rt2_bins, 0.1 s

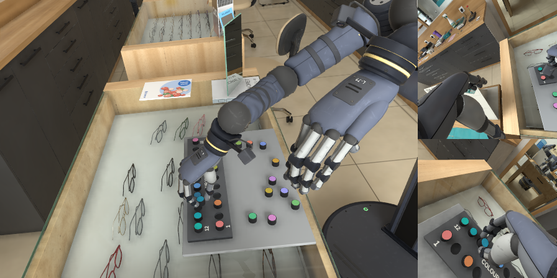R 710 -141 856, 1 0 -100, 99 -12 1, 15, tips 15 30 125, 24 61 125, 7 60 126, -10 41 62, -21 40 56. L 601 112 1115, 0 0 -100, -100 0 0, 96, tips 15 12 123, 21 -106 124, 4 -106 125, -13 -107 122, -28 -104 102. Base. Camera 886 356 1435, -32 -73 -61, -88 46 -9

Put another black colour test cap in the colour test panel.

0 129 127 127 128 128 128 254 128 128 128 128 128 128 128 128 128 128 128 128 128 128 128 128 128 128 128 128 128 0 128 128 128 128 128 128 128 128 128 128 128 128 128 128 128 128 128 128
